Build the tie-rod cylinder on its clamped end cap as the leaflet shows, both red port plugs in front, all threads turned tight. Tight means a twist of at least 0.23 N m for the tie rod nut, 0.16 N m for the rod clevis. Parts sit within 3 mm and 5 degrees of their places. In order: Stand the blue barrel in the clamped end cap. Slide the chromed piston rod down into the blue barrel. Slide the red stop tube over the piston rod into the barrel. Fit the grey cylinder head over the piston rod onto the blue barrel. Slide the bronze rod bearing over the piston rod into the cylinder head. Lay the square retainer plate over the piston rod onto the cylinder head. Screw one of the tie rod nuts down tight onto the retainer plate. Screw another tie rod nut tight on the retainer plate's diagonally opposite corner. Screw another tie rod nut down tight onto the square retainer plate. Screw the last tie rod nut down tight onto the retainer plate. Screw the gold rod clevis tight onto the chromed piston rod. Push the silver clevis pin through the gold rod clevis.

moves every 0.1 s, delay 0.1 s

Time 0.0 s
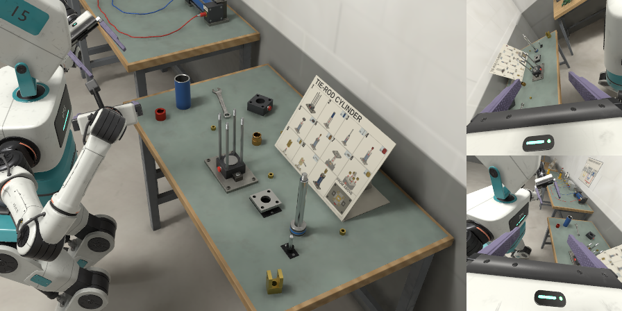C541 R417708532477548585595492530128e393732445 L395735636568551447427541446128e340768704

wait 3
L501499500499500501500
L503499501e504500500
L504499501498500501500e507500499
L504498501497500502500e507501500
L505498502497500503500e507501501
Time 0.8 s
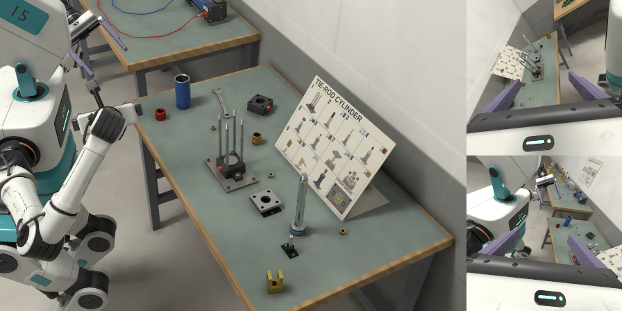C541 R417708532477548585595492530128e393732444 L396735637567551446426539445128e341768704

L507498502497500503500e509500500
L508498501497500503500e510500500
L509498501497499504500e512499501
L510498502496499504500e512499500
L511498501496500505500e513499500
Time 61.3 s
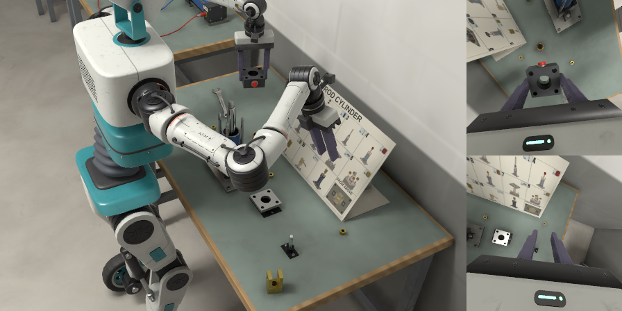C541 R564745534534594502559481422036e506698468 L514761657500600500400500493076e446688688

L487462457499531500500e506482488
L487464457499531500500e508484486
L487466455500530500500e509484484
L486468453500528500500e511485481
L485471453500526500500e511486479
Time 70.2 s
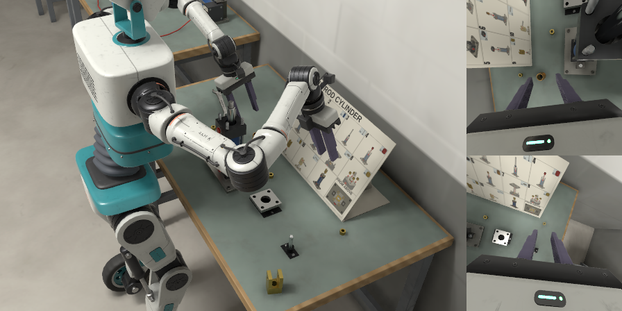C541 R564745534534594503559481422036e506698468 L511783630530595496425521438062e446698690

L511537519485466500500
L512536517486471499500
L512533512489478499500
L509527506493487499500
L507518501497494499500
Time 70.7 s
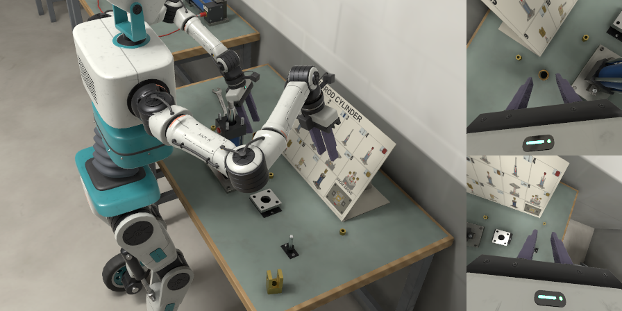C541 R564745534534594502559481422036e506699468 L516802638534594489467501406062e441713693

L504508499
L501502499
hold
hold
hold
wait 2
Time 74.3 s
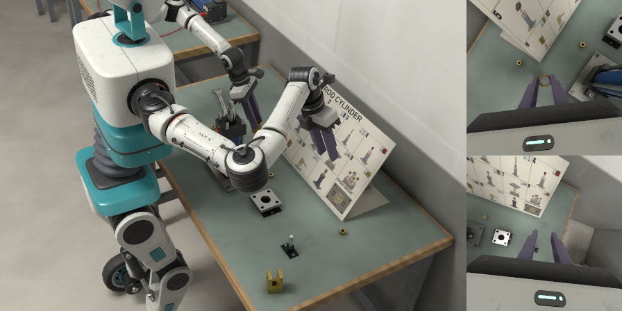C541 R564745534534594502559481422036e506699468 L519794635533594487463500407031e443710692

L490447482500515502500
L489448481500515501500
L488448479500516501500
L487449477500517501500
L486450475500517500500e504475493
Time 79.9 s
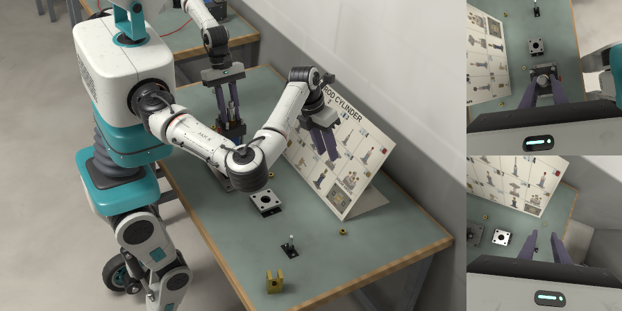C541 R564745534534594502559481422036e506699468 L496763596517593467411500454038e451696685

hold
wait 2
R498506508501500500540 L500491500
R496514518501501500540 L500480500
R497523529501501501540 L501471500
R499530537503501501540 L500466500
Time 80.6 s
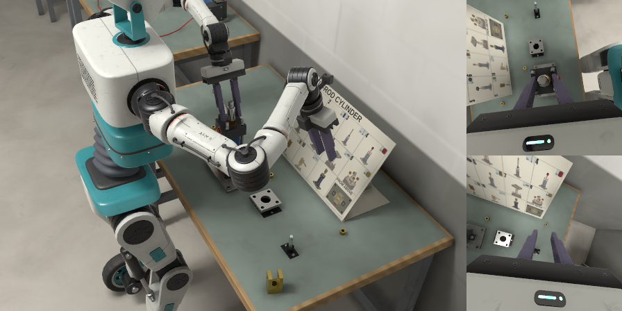C541 R563748537534594503558481421043e507699469 L496759596517593467411500454042e450694685

R500534541505502501538 L500465500
R499536541506502501500 L500467500
R498538540506502501500 L500475503501499501500
R495540538506503501500 L499484509501497501500
R489542534506503501500e510513517 L496489523502494500500
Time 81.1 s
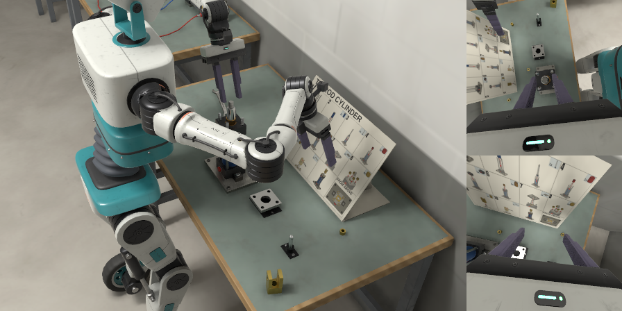C541 R562767559532594509556489418104e517704482 L496742597517593468411500454042e449686685

R483543527505503501500 L493493538505491500500
R474542518504503501500 L492496549508486499500
R467541509503503502500 L491499555510482498500e468487519
R461537498502503502500 L491501558510479496500e465488518
R457533489501503503500 L491502558510477495500
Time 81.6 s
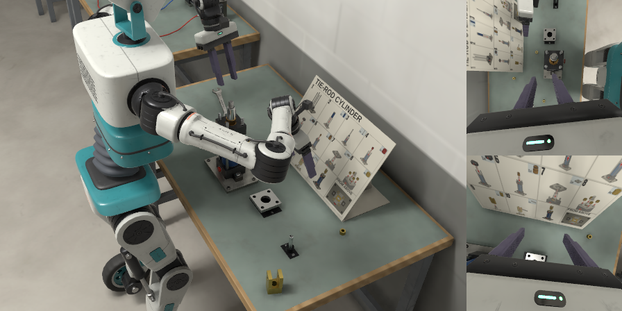C541 R551790571530594515551497414104e520713489 L493738618524595483423508436042e436681693

R456527482501503503500 L491502558508476496500
R457523478502502503500 L491502557505475497500
R461518477501502501500 L490503556502475498500
R468515479e489502484 L489504556499475499500
R481513486 L488505556498476501500
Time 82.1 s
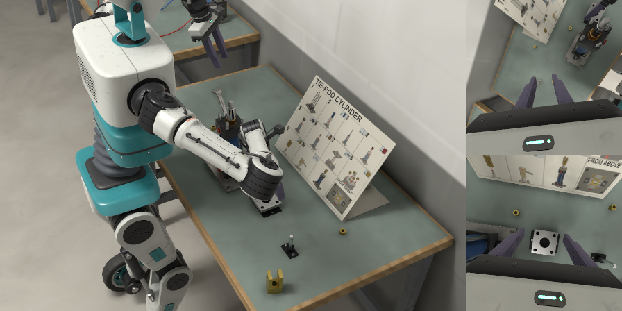C541 R528804562527595515546501411104e514718480 L487740650533594507460520410042e416682702

R492511494500500500500 L488506555497476502500e466509508
R498507498 L488506555497477502500
L488504555499478501500
R500500500 L488505555500479500500
L489505554501482499500
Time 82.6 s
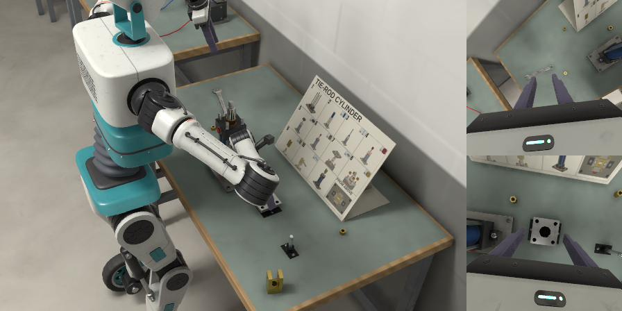C541 R523809558527595515546501411104e512719477 L480742680527595515503515401042e397688707

L490505549502485499500
L491504542502489498500
L494503531502493498500
L497502521502496499500
L499501510
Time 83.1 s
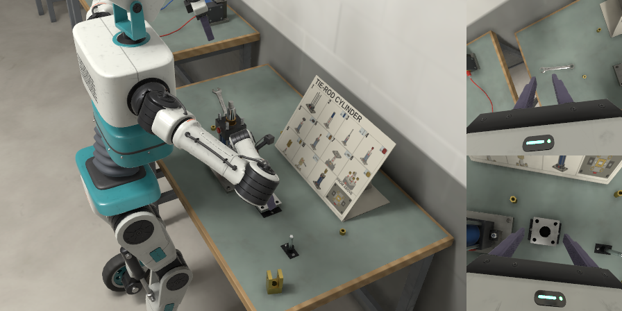C541 R523809558527595515546501411104e512719477 L475745705524594523528515405042e386694707

hold
hold
hold
hold
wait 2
R503507500499500499500
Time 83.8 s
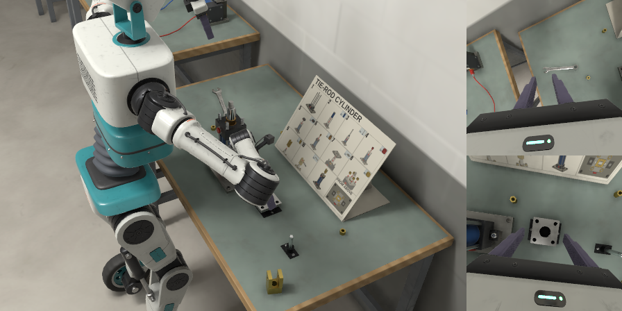C541 R523809558527595515546501411104e512719477 L474745707524594524529517406042e386694707

R505514501
R505514501
R503510501
R502505500
hold
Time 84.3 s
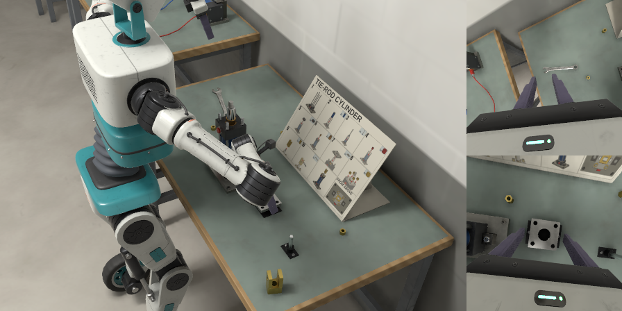C541 R525815558528595514546500411104e513722480 L474745707524594524529517406042e386694707

R500500500
hold
R500500500500500500460
R500500500500500500460
R500500500500501500460
R500500500500501500460
R500500500500500500460
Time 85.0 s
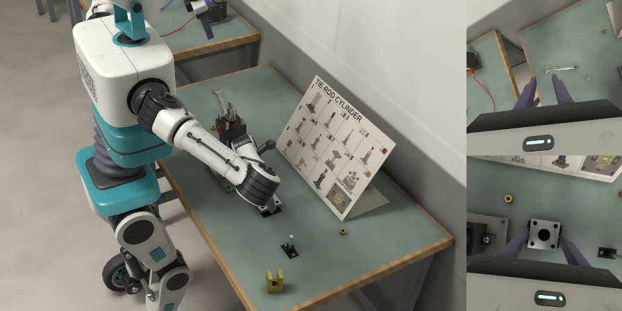C541 R525815558528595514546500411075e513722480 L474745707524594524529517406042e386694707

R500500500500500500490
R500500500500500500490
R500500500500500500490
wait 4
R500491500
R501482501500499500500
R505473508499496500500
R508468513498493500500
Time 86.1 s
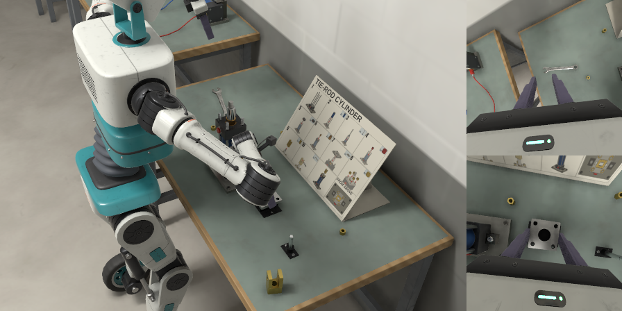C541 R525810559528595514547500412075e513720479 L475745707524594524529517406042e386694707

R512462521498488501500
R513458527498483502500e514480516
R513455530497480502500
R512454530497477502500
R508454530498475502500
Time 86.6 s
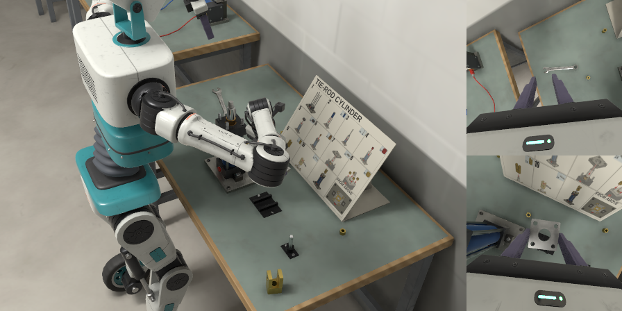C541 R531788572520597516570497429075e519712486 L475745707524594524529517406042e386694707

R505453530499474502500
R501453530500472501500
R497452530500471501500
R492452528501471501500
R486452526502471501500e506480521
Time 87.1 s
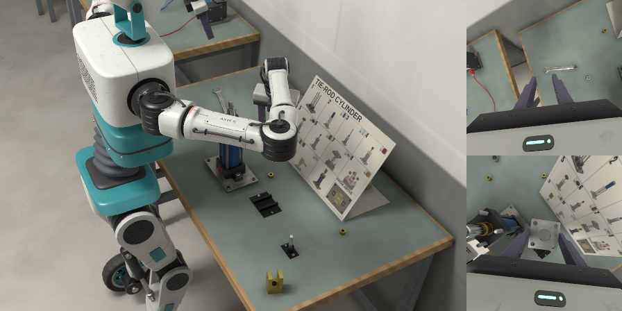C541 R532762588506598521597500474075e525702498 L475745707524594524529517406042e386694707

R478455523502472501500
R470457520503474501500
R461463514504476500500
R455469509504477500500
R453479503504481500500
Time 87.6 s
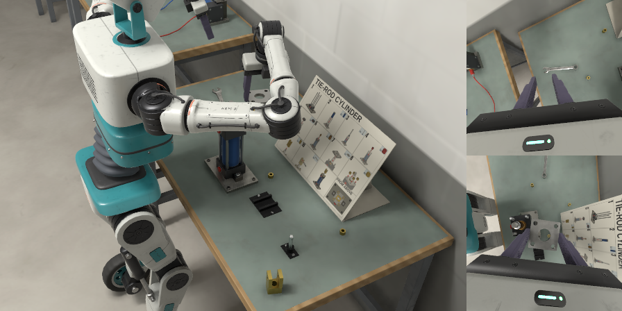C541 R515740598493596526597501524075e527693508 L475745707524594524529517406042e386694707

R454488499503485501500
R463499497502489501500
R475507497501493501500
R488512498501497501500
R496512499e500505496
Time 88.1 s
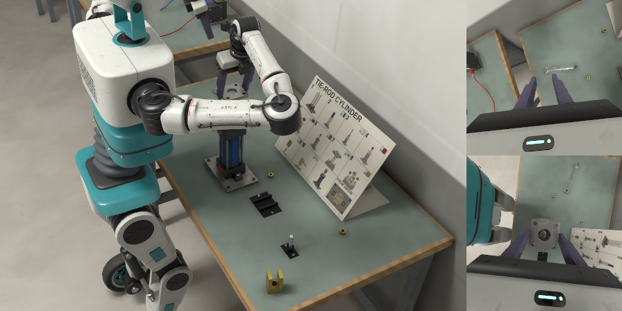C541 R496738598486595527589500546075e527692510 L474745707524594524529517406042e386694707

R500507499e499500498
hold
R500499500
hold
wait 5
R500505499500499500500
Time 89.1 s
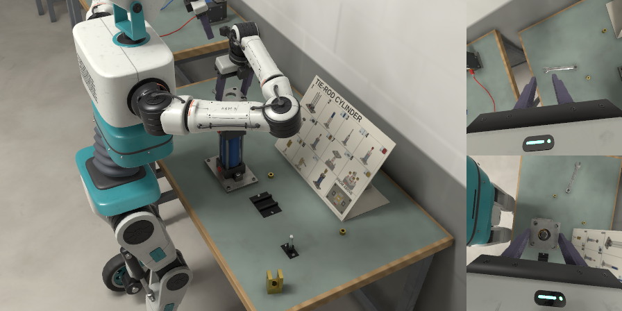C541 R496741598486595528589500545075e527693509 L475745707524594524529517406042e386694707

R500511498501499500500
R501517498
R501522499
R500525500
R500524500
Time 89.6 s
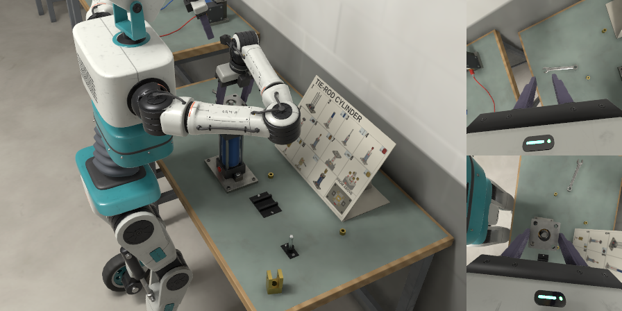C541 R496749597486595528589499546075e527698507 L475745707524594524529517406042e386694707

R500518500
R499511500
R499508500
R500507500
R500507500
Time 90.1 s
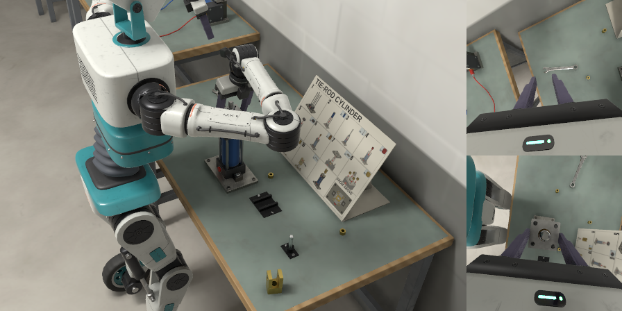C541 R496758597486595528589499546075e527703507 L474745707524594524529517406042e386694707

R500507499
R500507499
R500507500
R500507500
R500506500
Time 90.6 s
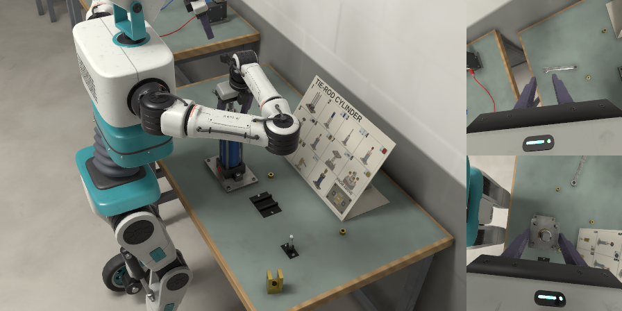C541 R496763597486595528589499546075e527705506 L474745707524594524529517406042e386694707

R500503500
R500502500
hold
hold
R500499500500500500500
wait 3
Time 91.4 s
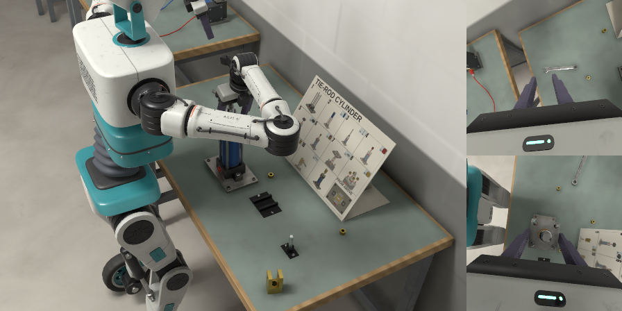C541 R496764597485595528589500546075e527706506 L474745707524594524529517406042e386694707

R500500500500500500517
hold
hold
hold
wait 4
R500492500 L507505494500501500503
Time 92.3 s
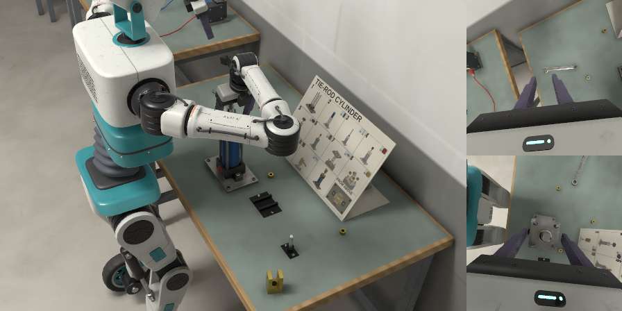C541 R496764597485595528589500546092e527706506 L474745707524594524529517406042e386694707

R500482500 L515510488499502500500
R500473500 L524517481498505501500
R500467500 L530523475498507500500
R500465500 L534526471499510500500
R500467500500500500468 L536526470499512499500
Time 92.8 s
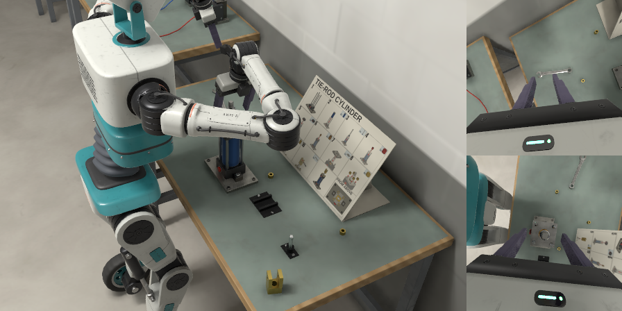C541 R496753597486595528589500546092e527701507 L484752699525595520523515404045e396694708

R501474499500501500500 L537527470500513499500e534503497
R504482497499502500500 L536528471501513499500e537504494
R512488489498505498500 L536528471502514499500e537506492
R522491480498509496500 L536529472502515499500
R532495471497515491500e491489472 L536528472502515499500
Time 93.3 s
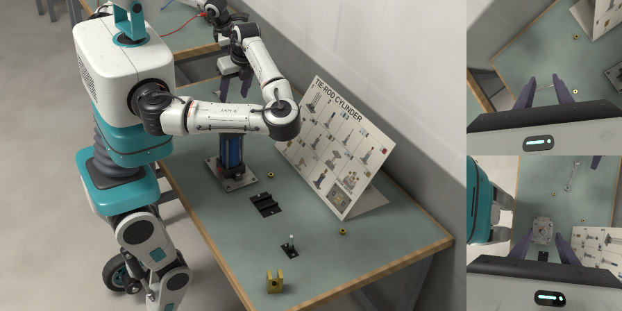C541 R499740595488595527590499543060e527694506 L504768683529594515499516401045e417696705

R540499465496520487500 L535529472501515500500
R543501462497524486500 L534531472499515500500
R543502462498527487500 L534533472496515500500
R542502462500528490500 L533533472494515500500
R541503462501529494500 L532533472492515499500
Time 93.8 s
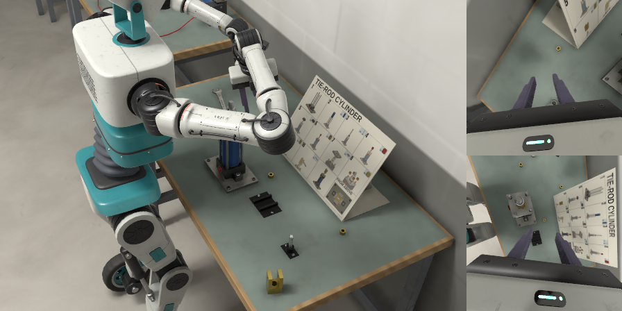C541 R520739576518596522598480505060e521692490 L523784668531595505471514405045e436704697

R540505462502529499500 L531535473491513498500
R538505462502528502500 L529537475491512498500
R537506462502527503500 L525536480493509498500
R537506462502527503500 L519532486495506498500
R537506462502525502500 L512524492498504498500
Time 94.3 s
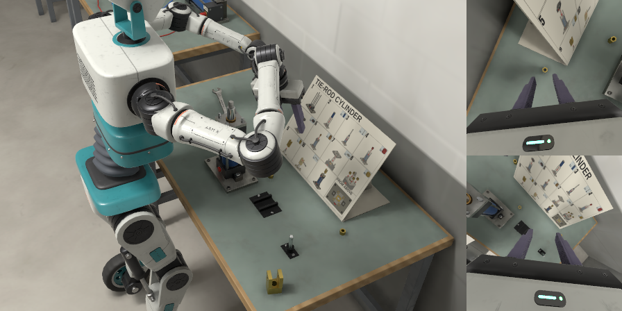C541 R541742556529595512586479454060e512696476 L539804654531594483450501413045e449720685

R537506463502522499500 L507517496
R534505467502517497500e487501486 L504508499
R529504473501513497500 L502502500500500499500
R521503481501508497500
R513503487500504498500
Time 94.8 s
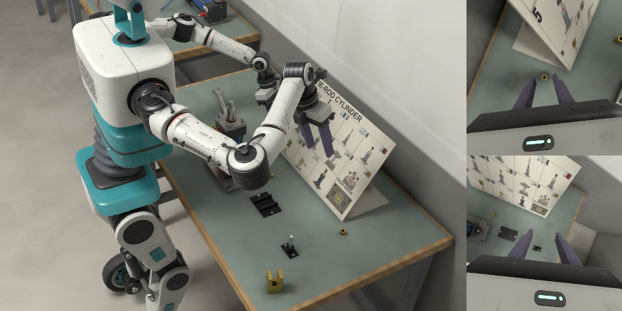C541 R560745537532595504563482424060e507698469 L543812651532593480447500415045e452725679

R507501493500502499500
hold
hold
hold
hold
hold
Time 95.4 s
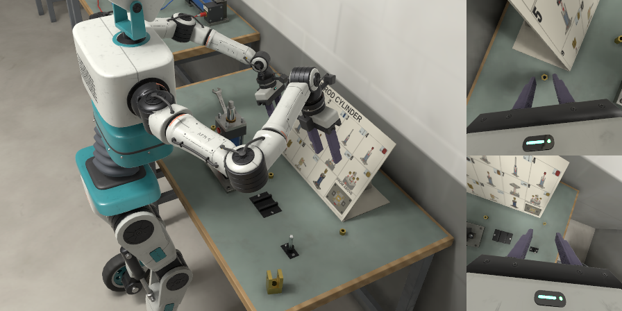C541 R564745534534594503559481422060e505699468 L543812651532593480447500415045e452725680

hold
L502508499
L503516498
L503516496
L504511497500500500500
L502506499
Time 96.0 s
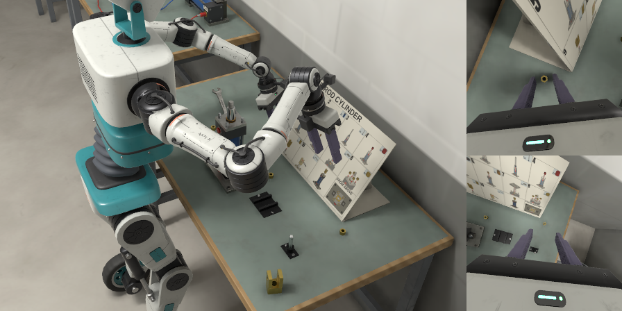C541 R564745534534594503559481422060e505699468 L544817650532593480447500415045e453728677

hold
L500500501500500500500
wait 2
L500500500500500500460
L500500500500500500460
L500500500500500500460
hold
